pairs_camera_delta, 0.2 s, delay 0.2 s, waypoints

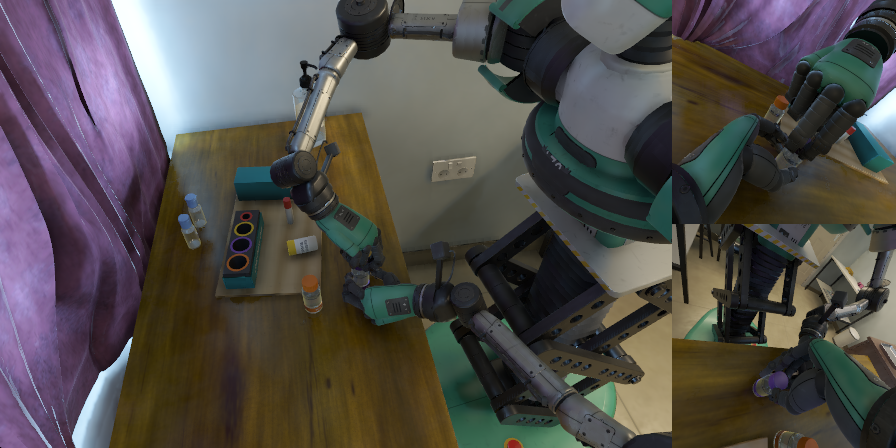R 44 66 857, 6 68 73, 90 28 -34, 20, tips 15 28 124, 24 64 126, 6 63 125, -10 41 57, -22 41 52. L 47 102 887, -36 -27 89, 90 -35 26, 27, tips 15 -23 125, 23 -65 125, 6 -65 125, -10 -43 56, -22 -42 51. Base. Camera 1508, -6 -70 -72

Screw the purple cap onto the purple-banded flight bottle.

R: position x=+0 y=+2 z=+2 rotation rx=+1.7 ry=+19.6 rz=+21.3 grip=-15 thumb thumb_x=+2 thumb_y=+17 thumb_z=-5 index index_x=-2 index_y=-11 index_z=-3 middle middle_x=+1 middle_y=-8 middle_z=-3 ring ring_x=+0 ring_y=+1 ring_z=-1 little little_x=+0 little_y=+1 little_z=-1 | L: position x=+1 y=+0 z=+0 grip=-15 thumb thumb_x=+2 thumb_y=-30 thumb_z=-9 index index_x=-2 index_y=+17 index_z=-6 middle middle_x=-1 middle_y=+13 middle_z=-5 ring ring_x=+0 ring_y=+0 ring_z=+0 little little_x=+0 little_y=+0 little_z=+0 | base forward=+0 left=+0 turn_left=+0.0
